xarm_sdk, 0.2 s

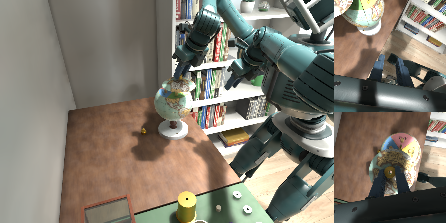R 424 -160 311, 19 -43 -88, -92 -40 -1, 22. L 247 -96 268, 12 -46 -88, -97 -26 1, 26. Base. Camera 704 518 616, -27 -80 -53, -95 32 -1
right.set_servo_cartesian([424.5, -159.9, 311.4, -179.5, -28.0, -66.9])
right.set_gripper_position(168)
left.set_servo_cartesian([246.7, -96.1, 268.3, 179.4, -28.5, -74.7])
left.set_gripper_position(199)
base.move(0.0, 0.0, 0.0)

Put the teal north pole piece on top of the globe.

right.set_servo_cartesian([422.7, -179.1, 312.4, -179.5, -28.0, -67.4])
right.set_gripper_position(0)
left.set_servo_cartesian([246.6, -96.0, 268.3, 179.4, -28.5, -74.7])
